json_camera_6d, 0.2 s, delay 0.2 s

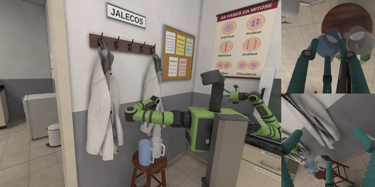R 661 23 1081, -63 0 78, 78 -4 62, 102. L 48 270 1104, -32 94 15, 53 5 85, 45. Camera 1466, 3 -98 -19
{"right": {"position": [0.661, 0.023, 1.081], "rotation": [-0.027, -0.999, -0.027, 0.780, -0.037, 0.625], "gripper": 0.102}, "left": {"position": [0.048, 0.270, 1.104], "rotation": [-0.787, -0.345, 0.511, 0.529, 0.047, 0.847], "gripper": 0.045}}

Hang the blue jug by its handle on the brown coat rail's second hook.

{"right": {"position": [0.662, 0.023, 1.081], "rotation": [-0.027, -0.999, -0.027, 0.780, -0.038, 0.625], "gripper": 0.102}, "left": {"position": [0.030, 0.301, 1.100], "rotation": [-0.881, -0.320, 0.348, 0.306, 0.175, 0.936], "gripper": 0.045}}
